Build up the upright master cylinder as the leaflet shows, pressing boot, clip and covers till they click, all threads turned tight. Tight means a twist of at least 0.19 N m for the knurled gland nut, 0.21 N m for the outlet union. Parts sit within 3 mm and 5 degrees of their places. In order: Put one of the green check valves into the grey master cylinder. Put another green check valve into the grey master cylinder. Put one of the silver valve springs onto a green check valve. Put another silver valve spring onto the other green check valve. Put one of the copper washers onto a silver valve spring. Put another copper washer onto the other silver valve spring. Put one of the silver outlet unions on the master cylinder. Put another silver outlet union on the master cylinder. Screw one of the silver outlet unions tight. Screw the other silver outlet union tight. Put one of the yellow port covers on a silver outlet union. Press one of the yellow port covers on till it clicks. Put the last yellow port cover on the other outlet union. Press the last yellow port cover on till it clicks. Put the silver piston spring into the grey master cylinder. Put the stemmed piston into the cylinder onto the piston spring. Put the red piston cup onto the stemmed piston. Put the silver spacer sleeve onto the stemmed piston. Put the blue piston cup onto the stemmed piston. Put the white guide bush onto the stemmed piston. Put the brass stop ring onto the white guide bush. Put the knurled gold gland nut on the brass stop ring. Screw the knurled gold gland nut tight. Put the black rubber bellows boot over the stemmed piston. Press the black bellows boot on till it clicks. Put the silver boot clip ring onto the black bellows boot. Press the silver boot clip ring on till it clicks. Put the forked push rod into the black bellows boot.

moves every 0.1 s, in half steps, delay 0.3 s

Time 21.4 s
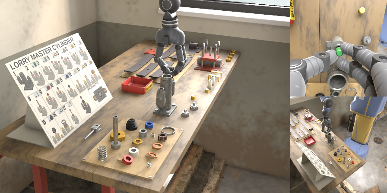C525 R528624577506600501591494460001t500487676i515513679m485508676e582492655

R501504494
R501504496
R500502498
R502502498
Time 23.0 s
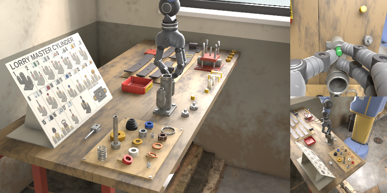C525 R528627577506600501591494460001t500487676i515512679m485508676e581494655

Rt500497500i500503500m500504500
Rt500496500i500504500m500505500
Rt500496500i500505499m500506501
Ri500503499m500506501
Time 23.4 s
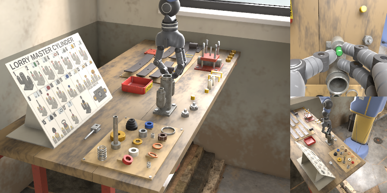C525 R528627577506600501591494460005t500485677i515514679m485509676e581494655

Ri500501499m500504501
Rm500503501
hold
hold
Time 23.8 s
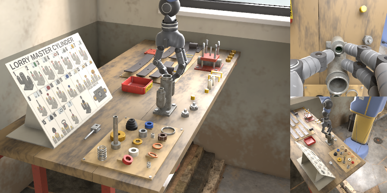C525 R528627577506600501591494460014t500481677i515519678m485516677e581494655

R502464498t500497500i500503500m500504500
R501430494
R498410477i500502500e514454488
R495418457e501454470
R485454427500500502500e476476448
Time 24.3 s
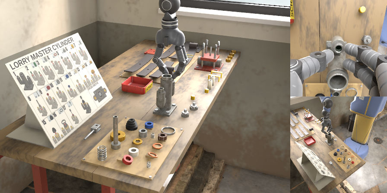C525 R528622577506600500591495460018t500479677i515520678m485519678e582493655

R479498405e454502432
R478526395500498502500e442518420
R478532395
R482532398
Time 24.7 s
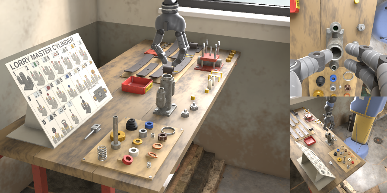C525 R525610563505600500591495460021t500478677i515521678m485521678e579485645

R482532398500500502500
R482532398499500504500e455526418
R482532398e457526414
R480530398e461530415
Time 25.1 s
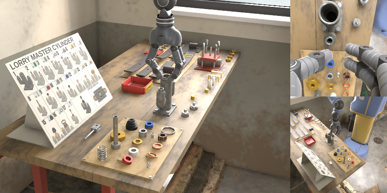C525 R520617544505600501592496461021t500478677i515521678m485521678e570488631

R480532398499500504500e463536415
R480532398e467534414
R482532398e470536410
R482532398497498504500e474538411
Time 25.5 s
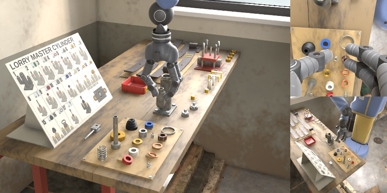C525 R516624523504600501592497460021t500478677i515521678m485521678e561493612

R482534398e476540409
R480532399e481540406
R482532400499500504500
R482532400
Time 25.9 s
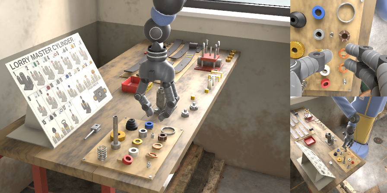C525 R511632501503600500592498461021t500478677i515521678m485521678e554500592

R483530402499500504500
R484526412
R486522425
R489516442e504522438
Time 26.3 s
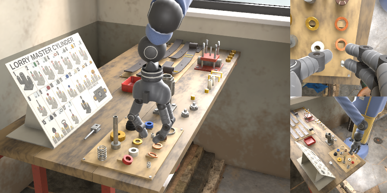C525 R506639480502600500592499461021t500478677i515521678m485521678e551508571

R495512457e503518454
R498506475
hold
hold
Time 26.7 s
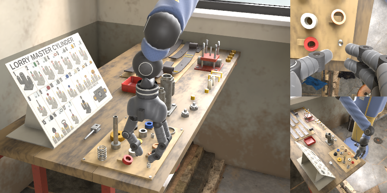C525 R503644465501600500592499461021t500478677i515521678m485521678e551514555

hold
hold
hold
R507510509
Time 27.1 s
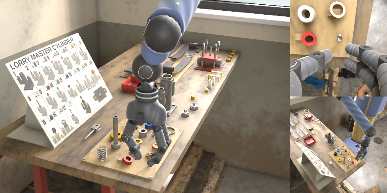C525 R503645463501600500592500461021t500478677i515521678m485521678e551516551

R511524518
R513532520
R510528514
R507526507
R504522501
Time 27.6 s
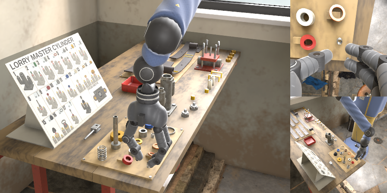C525 R504647465500600500592500461021t500478677i515521678m485521678e551517554

R502512498
hold
hold
R502498498t500504500i500496500m500497500
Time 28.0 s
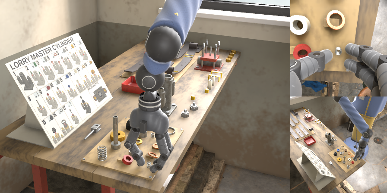C525 R505653467501600500592499461021t500478677i515521678m485521678e550521555

R502496498t500505500i500495500m500496500
Rt500505500m500496500
Rt500505500i500495500m500496500
Rt500505500i500495500m500496500
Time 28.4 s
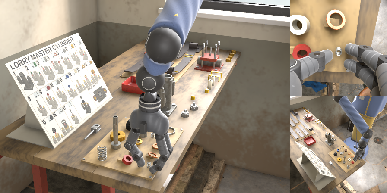C525 R505654467500600500592500461018t500479677i515519678m485520678e550521555

Rt500505500i500495500m500496500
Rt500505500i500495500m500496500
Rt500499500i500500499m500496500
Ri500500499m500496500
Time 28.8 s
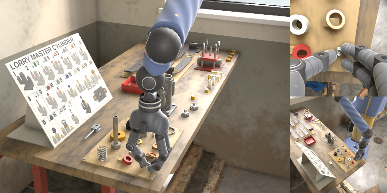C525 R505653467500600500592500461006t500486677i515514678m485515678e550521555

Rt500499499m500495500
Rm500495500
Rt500505498i500497499m500499499
Rt500508497i500495498m500498498
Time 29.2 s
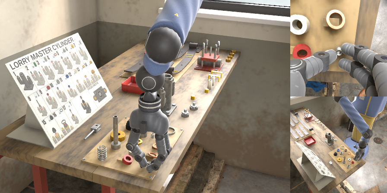C525 R505653467500600500592500461005t500485677i515514678m485511678e550521555

Rt500510496i500492497m500496497
Rt500508497
Ri500491497m500498499
Rt500506498
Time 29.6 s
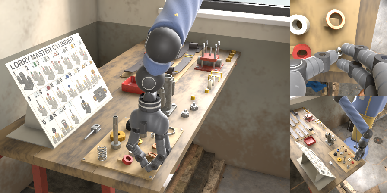C525 R505653467500600500592500461000t500488676i515514678m485507676e550521555

hold
Ri500490496m500499500
hold
hold
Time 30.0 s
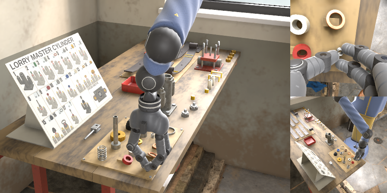C525 R505653467500600500592500461000t500489675i515514678m485505675e550521555

R503478509
R505460521
R507454546502500500500e502466541
R511462571502500498500e501466557
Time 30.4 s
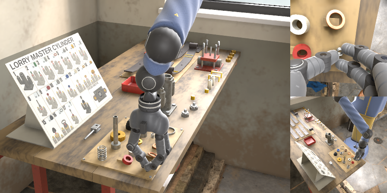C525 R505653467501600500592500461000t500489676i515514678m485505676e550521555

R512464587503500496500e501468569
R513466595503502494500e504468578
R513466595
R513466595505500497500
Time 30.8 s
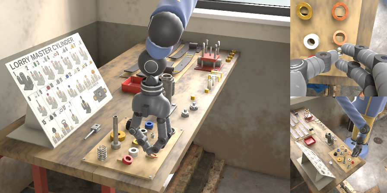C525 R506645479500600501592500461000t500489676i515514678m485505676e550513565

R515466594505500495500
R515466594
R513466593505502495500e515474569
R513464595e520468566
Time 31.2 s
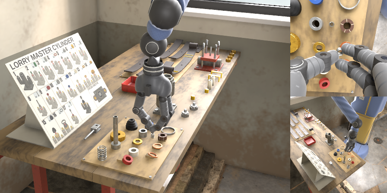C525 R509638499503600503592499461000t500489676i515514678m485505676e552506583

R513466593505500497500e521472568
R513468593505500495500e522476566
R513466593i500489496e524476565
R512468587503502496500e525478561
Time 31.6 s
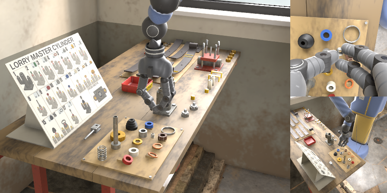C525 R512630522505600505592497460000t500489676i515514678m485505676e557497604

R514472579505502497500
R511478569505500497500
R508492550
R507504534
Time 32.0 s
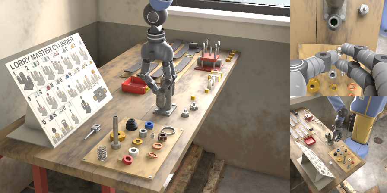C525 R515625540508600506591496459000t500489676i515513678m485505676e562493615

R503506517
hold
R502498498
hold
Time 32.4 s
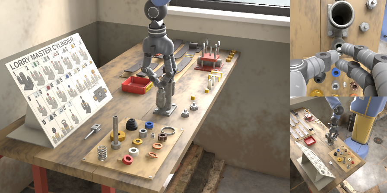C525 R516624550509599508591495459000t500489676i515513678m485505676e565491623

hold
R504500499
R504504499
R504504499
R502504498
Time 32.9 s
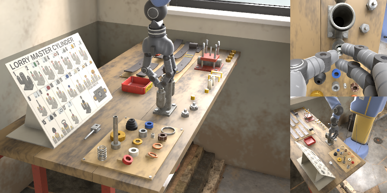C525 R516624550509599508591495459000t500489676i515513678m485505676e565491624

R503502496
R503502496
R503500496
R503500496
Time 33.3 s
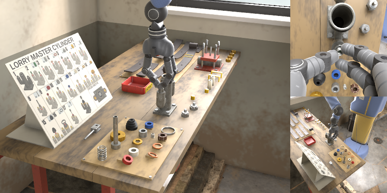C525 R516625550509599508591495459000t500489676i515513678m485505676e565492624

R503500496t500505498i500488495
R503500496
R502500498
hold
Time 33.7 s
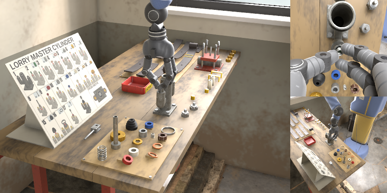C525 R516626550509599508591495459000t500489676i515513678m485505676e565493624

hold
R502498498
hold
hold
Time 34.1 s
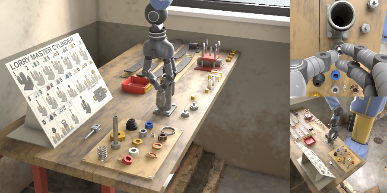C525 R516627550509599508591495459000t500489676i515513678m485504676e565493624

Rt500504499i500492497
Rt500501500i500497499
Rt500499500i500501500m500501500
Rt500498500i500502500m500503500
Rt500497499i500503499m500504500
Rt500496499i500504499m500505500
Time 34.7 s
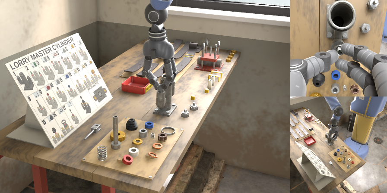C525 R516627550509599508591495459000t500488676i515513678m485504675e565493624

Rt500495500i500505500m500509502
Ri500502501m500509502
Rm500507502
Rm500504501
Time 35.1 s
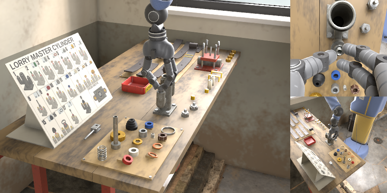C525 R516627550509599508591495459005t500485676i515516677m485508675e565493624

Ri500499500
hold
hold
R494498475502520502500t500496501i500503500m500504501
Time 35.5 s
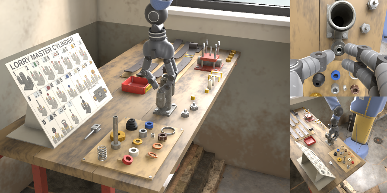C525 R516627550509599508591495459014t500481676i515518678m485517678e565493624

R488502449501542506500e480522471
R483516432501556508500t500497500m500503500e474534461
R481528428500564510500
R482534426500568510500
R482536426498570510500
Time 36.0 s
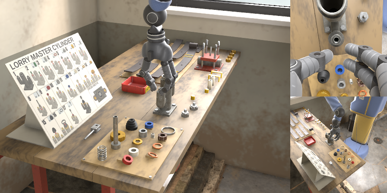C525 R514627543508599507581498442020t500478677i515521678m485520678e563495621

R480536426498568510500
R482536426498568510500e474556457
R483532430496564510500e478550458
R484530437497558508500
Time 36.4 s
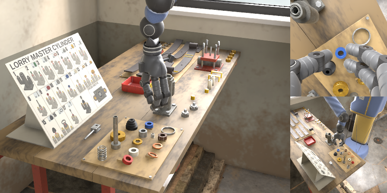C525 R510635528505600504543501410021t500477676i515521678m485521678e557506613

R488524449497544506500
R490518460497528504500
R498508477498514502500
R499500492500504502500
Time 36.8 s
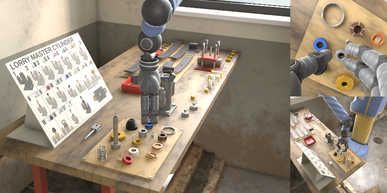C525 R505643514501600501499501400021t500477676i515521678m485521678e552516603

hold
hold
R514518500
R524538502
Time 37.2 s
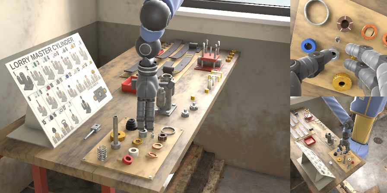C525 R504644510500600500490500400021t500477676i515521678m485521678e550520600

R520542501
R510532500
R504516499
hold
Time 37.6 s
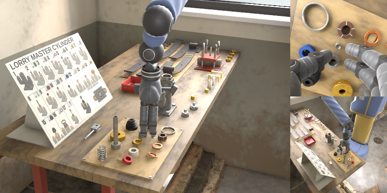C525 R507650510500600500490500400021t500477676i515521678m485521678e550523601

R502498498
hold
Rt500504500i500495500m500496500
Rt500505500
Ri500494500m500495500
Rt500505500i500494500m500495500
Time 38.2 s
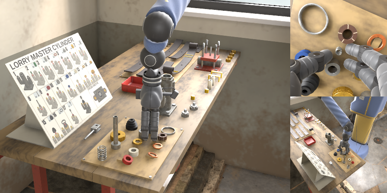C525 R507653511500600500490500400021t500477676i515521678m485521678e550526601

Rt500505500i500494500m500495500
Ri500494500m500495500
Rt500499500i500499499m500495500
Rt500499500m500495500
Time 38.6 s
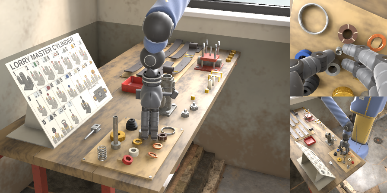C525 R507653511500600500490500400010t500483676i515515678m485516678e550526601

Rt500501500i500498499m500498500
Rt500505498i500495499m500499499
Rt500509497i500493498m500497498
Rt500510496i500491497m500495497
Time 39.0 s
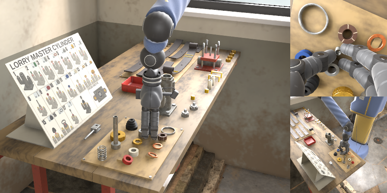C525 R507653511500600500490500400005t500484677i515512678m485510678e550526601

hold
Ri500490496
Ri500489496
hold
